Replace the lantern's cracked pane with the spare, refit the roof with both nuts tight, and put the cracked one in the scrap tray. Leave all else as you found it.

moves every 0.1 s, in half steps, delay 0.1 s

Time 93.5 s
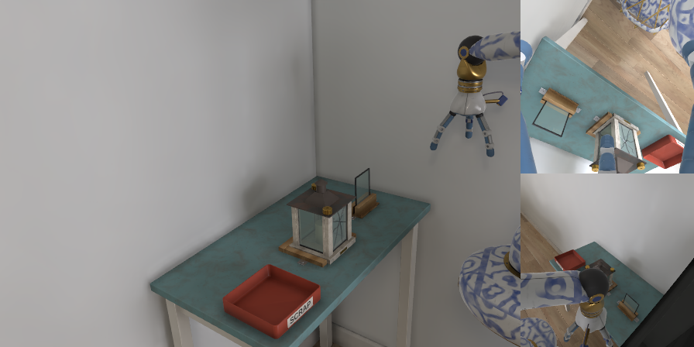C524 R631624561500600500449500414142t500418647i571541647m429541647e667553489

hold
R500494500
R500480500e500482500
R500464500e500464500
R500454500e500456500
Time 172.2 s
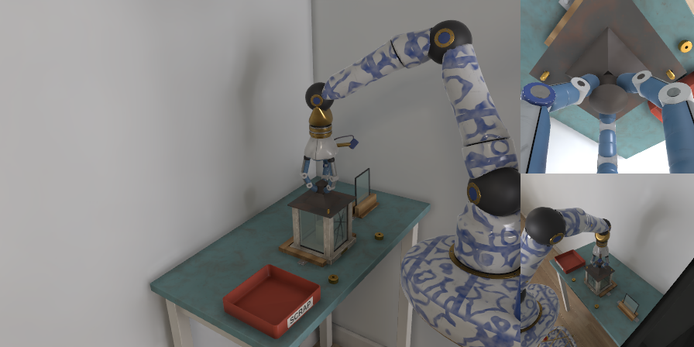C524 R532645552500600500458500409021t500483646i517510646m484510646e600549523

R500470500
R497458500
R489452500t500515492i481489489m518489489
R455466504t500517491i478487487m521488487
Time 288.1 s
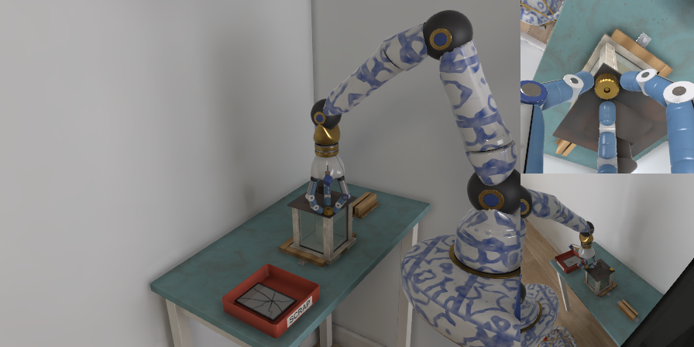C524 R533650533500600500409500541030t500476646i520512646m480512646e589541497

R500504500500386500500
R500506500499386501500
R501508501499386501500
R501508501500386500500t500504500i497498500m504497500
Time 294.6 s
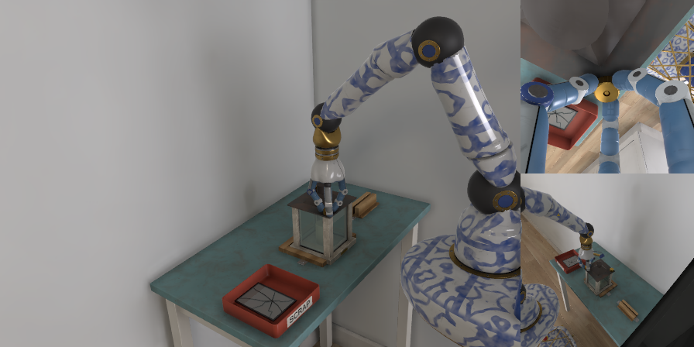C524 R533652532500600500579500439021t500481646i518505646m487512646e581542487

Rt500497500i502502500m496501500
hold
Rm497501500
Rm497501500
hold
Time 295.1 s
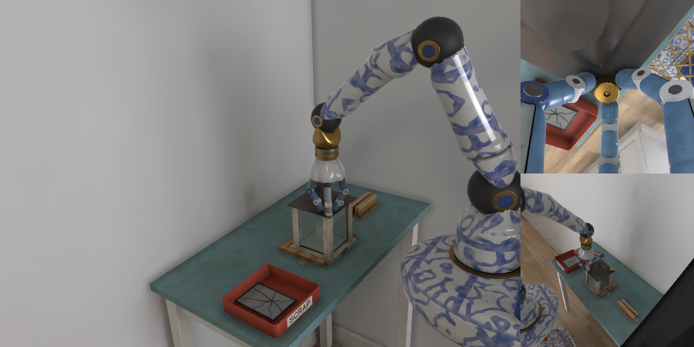C524 R533652532500600500579500439026t500478646i520507646m484513646e581542487

R500492500500490500500t500495500i502504500m495501500
R500482500500474500500t500496500i501504500m497500500
R500468500500454500500t500492501i506507501m493502501
R500454500500434500500m493502501
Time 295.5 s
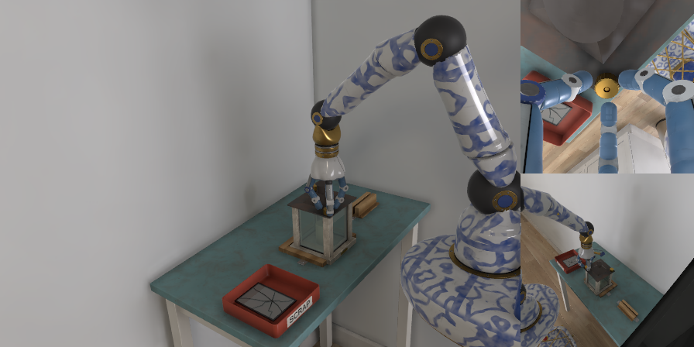C524 R533650532500600500587500450032t500475646i521510646m480513646e582542487

R501446501500422500500i505504501
R500442500500416500500
R501444499500416500500
R506446500500414500500
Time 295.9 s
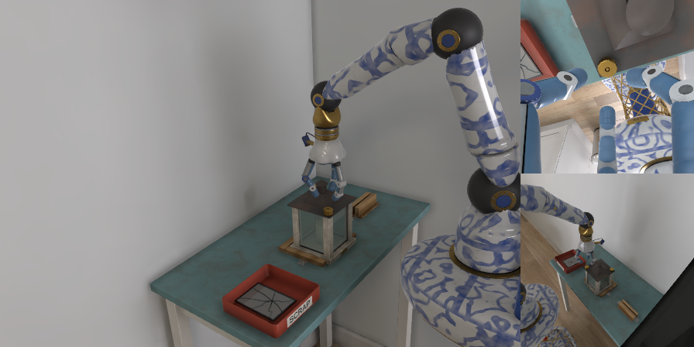C524 R533638532500600501600500508044t500470647i526514647m474515647e590539487

R516454498499414499500t500494500i505504500m495503500
R523462497499414499500t500489500i510506500m490506500
R532472495500414500500t500484500i514509500m486508500
R542482494500414500500t500482500i516509500m484509500
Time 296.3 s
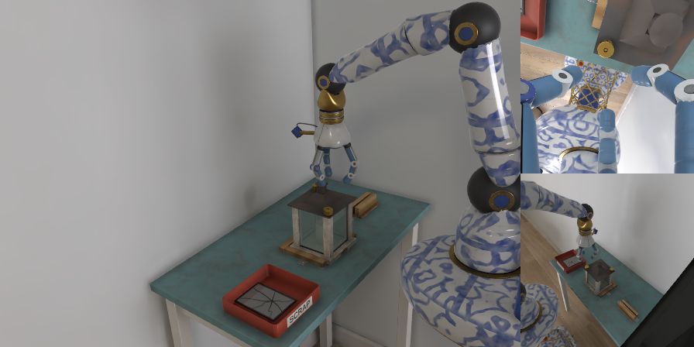C524 R537628532500600501574500568058t500462647i532518647m468519647e597537486

R551490491499414499500t500482500i517510500m483509500
R556494490499414499500t500482500i517510500m483510500
R558496492500414500500t500482499i517510499m483510499
R558496492500414500500t500482499i517510499m484510499
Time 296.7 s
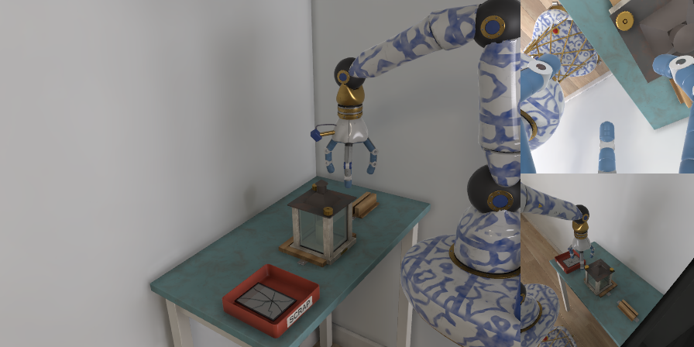C524 R549626530499600500516500599102t500440647i551530647m449530647e608535484

R559498490499414499500t500483500i517509499m484509499
R558498489500414497500t500486500i512507500m488507500
R558498489500414497500i507504500
R559496490499414499500e562506496
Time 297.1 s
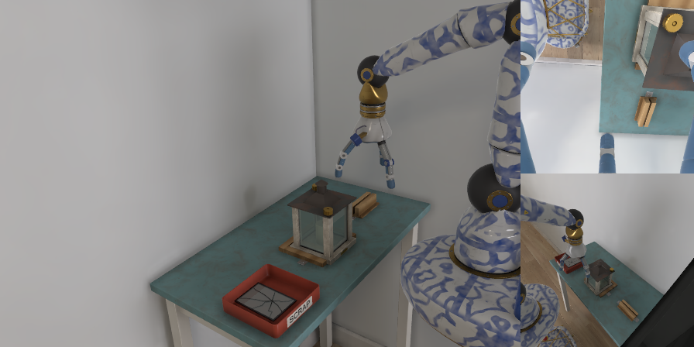C524 R563626527499600500445499583142t500419647i571541646m429541647e624535480

R556496493500418500500
R552498492501422499500
R545498491500434497500
R537498494499446499500
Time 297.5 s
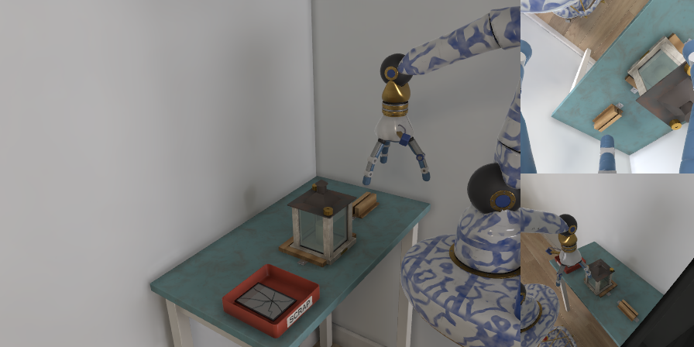C524 R574625525499600500410499543142t500418647i571541647m429541647e635537479

R524498498499462499500
R516498498500476497500
R507500498501488499500
hold
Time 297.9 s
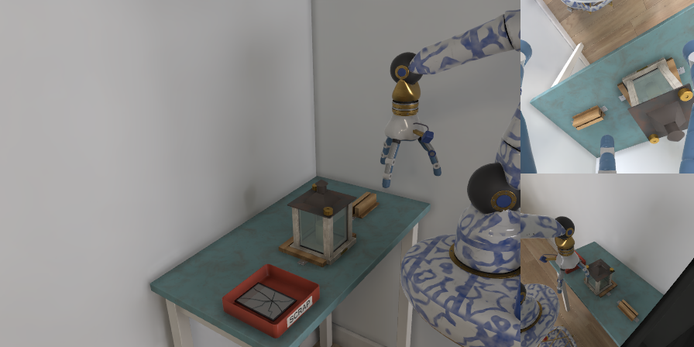C524 R579625524500600500402500519142t500418647i571541647m429541647e642539480

hold
hold
hold
hold
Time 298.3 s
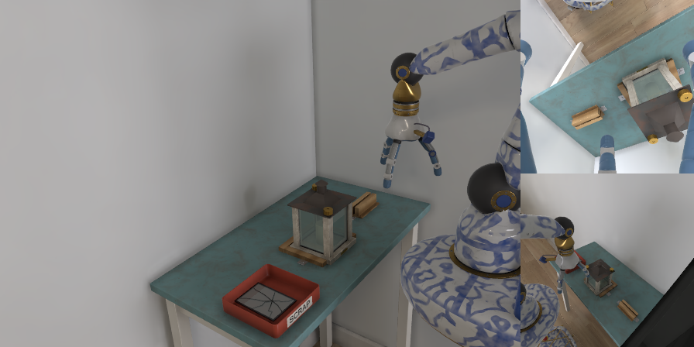C524 R579625524500600500402500518142t500418647i571541647m429541647e643539479

hold
hold
hold
hold
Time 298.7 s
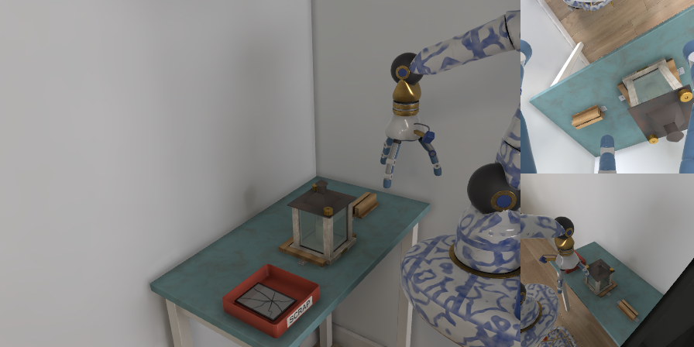C524 R579625524500600500402500518142t500418647i571541647m429541647e642539479

hold
hold
hold
hold
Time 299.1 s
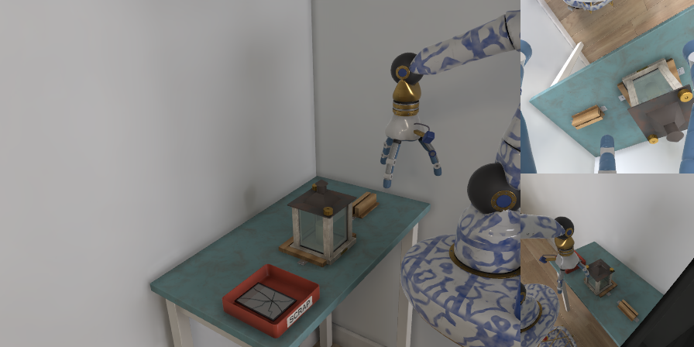C524 R579625524500600500402500519142t500418647i571541647m429541647e642539479

done
